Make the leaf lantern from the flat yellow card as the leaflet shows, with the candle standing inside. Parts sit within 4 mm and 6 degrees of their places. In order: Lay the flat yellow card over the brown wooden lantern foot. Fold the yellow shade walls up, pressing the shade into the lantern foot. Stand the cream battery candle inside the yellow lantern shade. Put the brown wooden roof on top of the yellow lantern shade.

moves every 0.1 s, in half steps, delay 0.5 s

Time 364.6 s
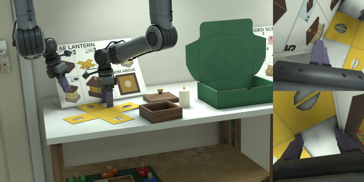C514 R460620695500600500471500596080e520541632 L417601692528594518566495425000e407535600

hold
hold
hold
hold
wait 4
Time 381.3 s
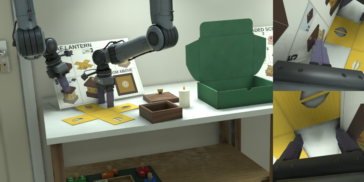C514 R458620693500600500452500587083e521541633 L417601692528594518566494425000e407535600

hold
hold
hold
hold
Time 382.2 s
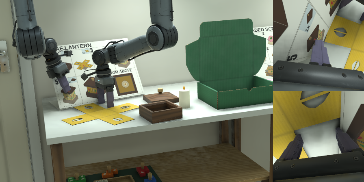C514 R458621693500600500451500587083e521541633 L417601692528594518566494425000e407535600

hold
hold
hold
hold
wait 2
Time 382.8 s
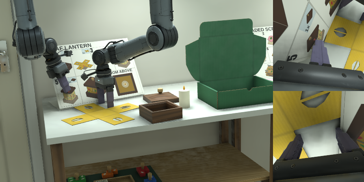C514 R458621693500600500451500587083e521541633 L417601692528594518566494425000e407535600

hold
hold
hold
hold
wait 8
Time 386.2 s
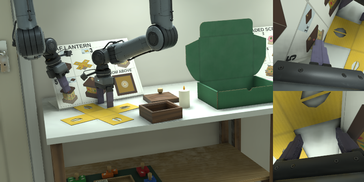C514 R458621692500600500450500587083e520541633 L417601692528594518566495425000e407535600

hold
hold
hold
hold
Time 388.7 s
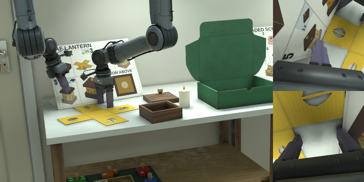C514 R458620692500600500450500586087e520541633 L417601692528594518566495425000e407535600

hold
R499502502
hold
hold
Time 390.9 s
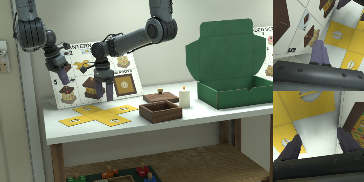C514 R458610693500600500448500586089e520532633 L417590692528594518566495425000e409525600

R500460500e501460498 L500462500e500460500
R500470500e500460503 L500470500e487460497
R498486499e501470506 L500484500e481472495
R500496500 L500496500e490490497
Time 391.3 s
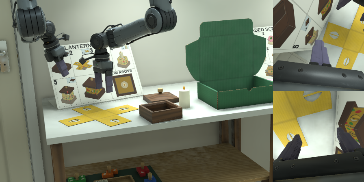C514 R458601693500600500449500586089e520523633 L417581692528594518566495425000e409517600

hold
hold
hold
R502496494502504501500 L498500496
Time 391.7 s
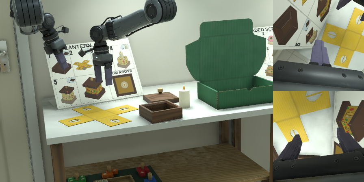C514 R458595693500600500449500586089e520515634 L417575692528594518566495425000e407509600

R504492485500508503475 L496500489500502500510e510494490
R508488471499516507500 L495502481502502501509e508490483
R513484462500524510500 L492502475502502501500e498490473
R518480453498530512500 L489504463502504501500e501486467
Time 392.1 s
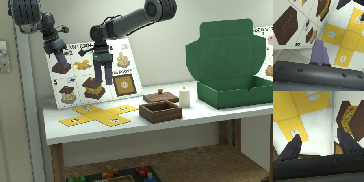C514 R458595693500600500449500586089e520515634 L417575692528594518566495425000e407509600

R516476448497532513500 L487506456502504501500
R518474445497534513500 L484506449502504501500
R518474445499534514500 L481506444502506501500e493474451
R517476447499534514500 L481506441503506503500e494470449
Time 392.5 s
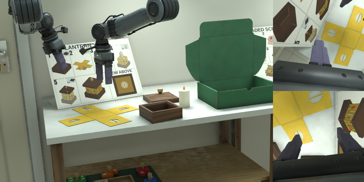C514 R460592687495600500459498591089e523515625 L416576689528594518565495424010e407507596

R517476447497534513500 L482508442503506503500e489470450
R517474447497534513500 L484508446502506501500e485472455
R519474448500534513500 L485506455502506501500
R518478453498530512500 L489504463502504501500
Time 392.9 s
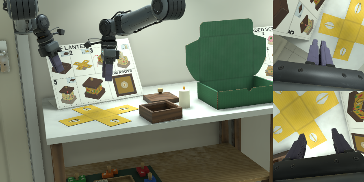C514 R464586675485599501484497599064e527511606 L413577678528594518562497422008e406502587

R515482458500526510500e504462441 L491502470502502501500
R508486473499520507500e507472459 L491502480502502501500
R508492483499512504500 L496502489
R502496494 L498500496
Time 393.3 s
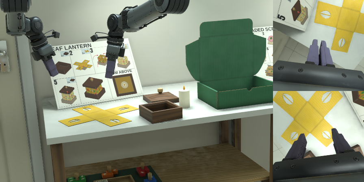C514 R467581664475597505511498599064e529504588 L409578666528594519558499419008e404496577

hold
R500500500500500500500
hold
hold
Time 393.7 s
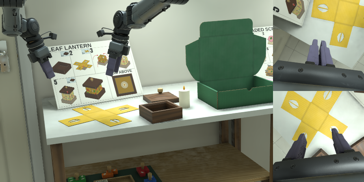C514 R470577657470595508526500597064e529497578 L408579661527594519557500418008e403493573

B501494500
B503483500
B506471499
B508460499
B509452499
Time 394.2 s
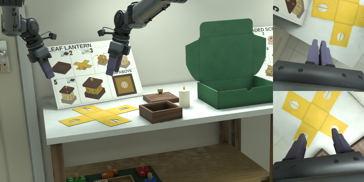C514 R470577657470595508526500596064e529497577 L407579661527594519557500418008e403493573

B510445499
B511440499
B512437499
B512437499
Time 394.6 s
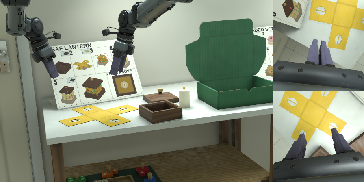C514 R479577658470595508526500596064e540497579 L416579662527594519557500418008e414493575

B512440499
B511445499
B509452499
L498500499 B507460499
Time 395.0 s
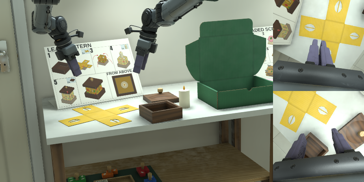C514 R504577663470595508527500596064e566497584 L442579667527594519557500418008e440493580

B506470499
B504481500
hold
hold
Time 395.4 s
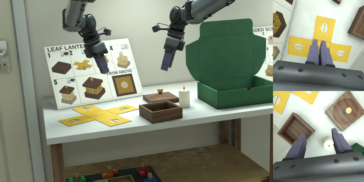C514 R531577668470595509527500596064e590497588 L468579672527594519557500417008e465493584

hold
hold
hold
hold
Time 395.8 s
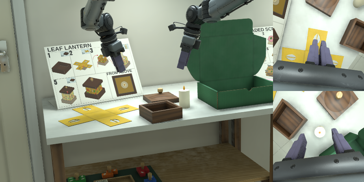C514 R543577670470595509527500596064e600497589 L480579674527594519556500417008e474493586

hold
R500504500 L500510500
R501510498 L500524500
R501518498 L500544500
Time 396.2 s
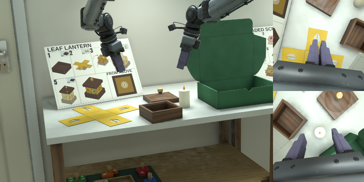C514 R542577669470595509527500596064e599497589 L479579674527594519556500417008e474493586

R503526500 L501562498
R502534501 L503576500
R501540498 L502582501
R501540498 L500582500e482524529
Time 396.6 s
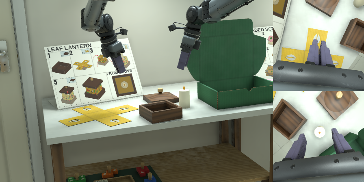C514 R542578669470595508527500596064e599497590 L479581674527594519556500417008e474493586

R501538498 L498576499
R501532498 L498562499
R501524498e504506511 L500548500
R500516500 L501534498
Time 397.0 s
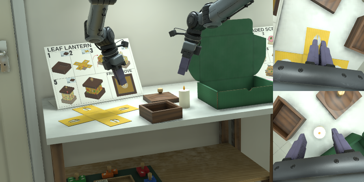C514 R542586669470595508527500596064e599499591 L480597674528594519556500417008e472497591

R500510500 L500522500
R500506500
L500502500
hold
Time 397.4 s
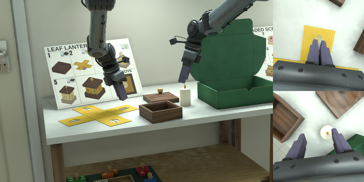C514 R542593669470595508527500596064e599500594 L480612674528594519556500417008e469502597

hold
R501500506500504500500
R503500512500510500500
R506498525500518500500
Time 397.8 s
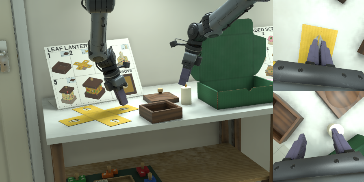C514 R542594669470595509527500596064e599501594 L480615674527594519556500417008e469502598

R510498536500524500500
R511500540498526499500
R511500540498524499500
R509500533500516500500
R505500522502510501500e498506509
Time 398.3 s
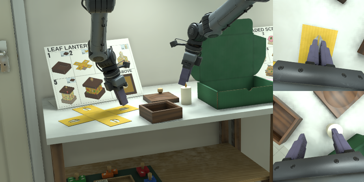C514 R543594671471595510532500595064e597501595 L480615674527594519556500417008e469502598

Re503504505
R502500501
hold
hold
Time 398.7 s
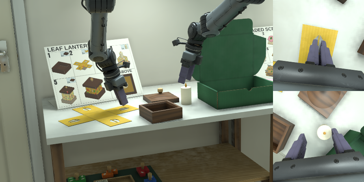C514 R545594679473595514549501587064e591503597 L480615674527594519556500417008e469502598

R500504500 L500502500
R500510500 L500506500
R500520500 L502512501
R500528500 L502514504
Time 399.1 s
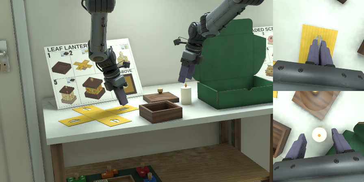C514 R546594681473595516551500586064e592503597 L480615674527594519556500417008e469503598

R500534500 L502516501
R500536500 L500516500
R500532500 L500514500
R500526500 L502510501
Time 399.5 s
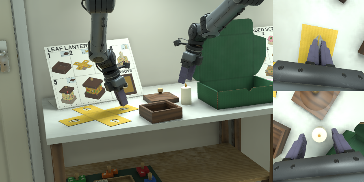C514 R546597681473595516551500586064e591504598 L480616674527594519556500417008e469503599

R500518500
R500512500 L500506500
R500506500
hold
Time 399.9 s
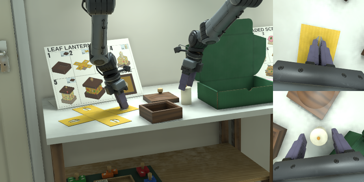C514 R546604681473595516551500586064e590505601 L480619674527594519556500417008e469504601

hold
R502500501498500499460 L500506500500500500492
R502500501498500499460
R500498500500500500460
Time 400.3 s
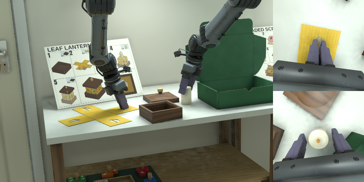C514 R546607681473595516551500586064e590506602 L480619674527594519556500417008e469504601

hold
R500500500500500500460
R502500501500500500490
R502498501500500500490
R500488500501500498490e510498498 L500502500
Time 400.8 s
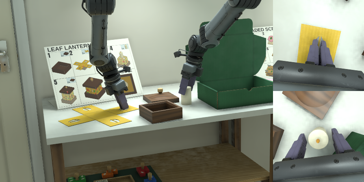C514 R546607681474595515551501586059e590506602 L480619674527594519556500417005e469504601

R500474500 L500496500
R500452500 L500482500
R500432500 L501464498
R500414500e509482469 L501448498e501482473
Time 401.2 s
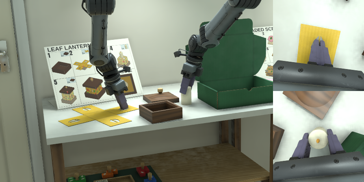C514 R546607681473595515551501586043e590506602 L480619674527594519556500417002e469504601

R503406497499498502500e512480469 L500440500
R509416489499494502500e509478466 L499438502
R518432478500488500500e502474463 L500444500
R530454463500478500500e493470458 L501458498
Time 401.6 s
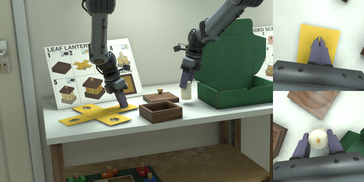C514 R546597681474595516551500586043e591504598 L480615674527594519556500417002e470503599

R540474450500472500500e487468459 L501474498
R548486441500468500500e486468460 L502488501
R550492435500466500500e494472469
R552494432499464502500e508478478
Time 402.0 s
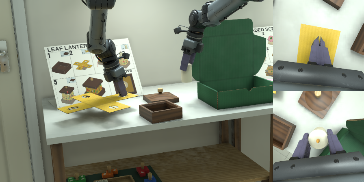C514 R548578679473595514547500588043e593499590 L480602674527594519556500417002e470498592

R554494433499464502500
R554494433498464499500
R553496435498466499500
R548496441499470502500
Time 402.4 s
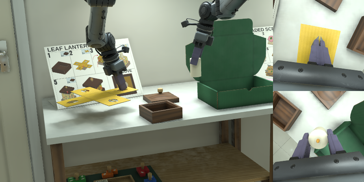C514 R558574666471595508525499597043e592491582 L480599674527594519556500417002e471497591

R540496450499474502500
R528496466500480500500
R518498478500488500500
R508500491500494500500
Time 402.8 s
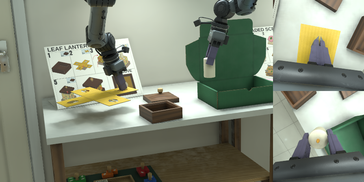C514 R570573652470595500498500600043e600486577 L480599674528594519556500417002e471497591

R503500497
hold
hold
L511500496500502500500
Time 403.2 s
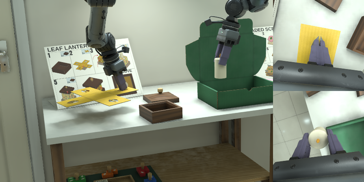C514 R577572643469595495483500599043e607481575 L480599674527594519556500417002e471497591

L525500492
R500500500 L544500484500504500500
L563500476500506500500
L578500470500508500500
L589500466500508500500e513482480
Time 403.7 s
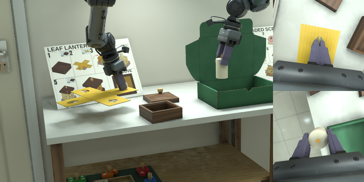C514 R577572643470595495482500598043e607481575 L480599674527594519556500417002e471497591

L594498466500508500500e511484483
L594500463500510500500e513486487
L596500464500510500500e516490493
L596500464500510500500e514496498
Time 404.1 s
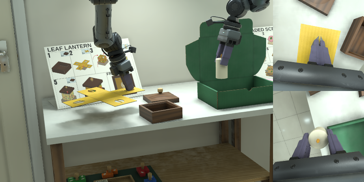C514 R577572643470595495482500598043e607481575 L491599670528594518553500415002e475494587

L594500466500510500500e495506506
L589500466500508500500e497510510
L579506469500508500500e506512515
L574510472500506500500e501518521
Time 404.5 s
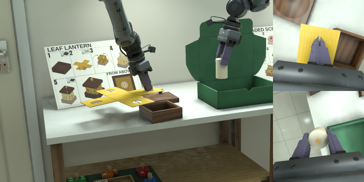C514 R577572643470595495482500598043e607481575 L512599662530594516547500412002e478491585

L556514481e501520521
L537518486500502500500e499518520
L523514490e495516519
L512510494e492512514
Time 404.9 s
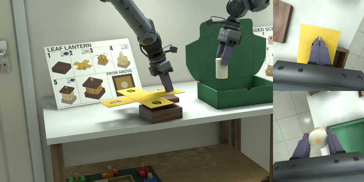C514 R577572643470595495482500598043e607481575 L532599655531594514541500409002e478493587

hold
hold
hold
hold
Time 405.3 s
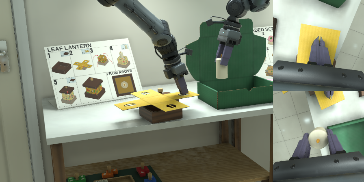C514 R577572643470595495482500598043e607481575 L543602651531594513538500408002e478497591

L500502500
L502506501
L502512501
L499516502
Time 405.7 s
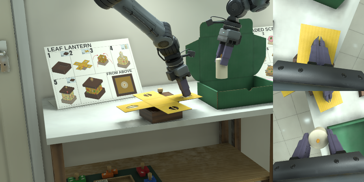C514 R577572643470595495482500598043e607481575 L544603650531594513538500408002e477497592

L499516502
L499516502
L500512500
L500510500
hold
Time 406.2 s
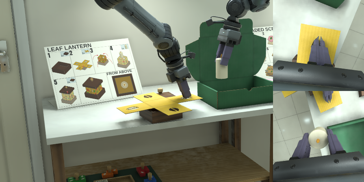C514 R577572643470595495482500598043e607481575 L544606650531594513538500408002e478498593

L500502500500500500510
L500502500500500500507
hold
hold
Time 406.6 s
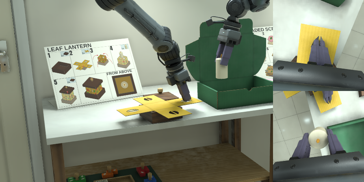C514 R577572643470595495482500598043e607481575 L544608650531594513538500408002e479499594

hold
hold
hold
hold
